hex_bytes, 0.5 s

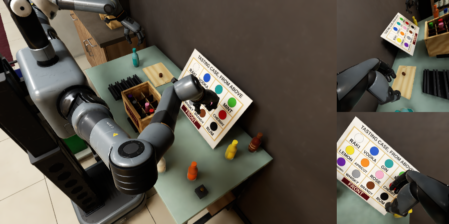R 144 688 587, 0 100 0, 85 -1 53, 34, tips 17 22 123, 26 72 124, 6 72 125, -13 40 67. L -195 688 1085, 0 100 0, -97 0 24, 34, tips 17 -21 123, 26 -72 124, 6 -72 124, -13 -40 66. Base. Camera 911, 0 77 64, 100 1 0

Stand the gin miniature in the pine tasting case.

800800800800800800A57800800800800800800800800800800800800800800800800800800A3980080080080080080080080080080080080091A8007FF
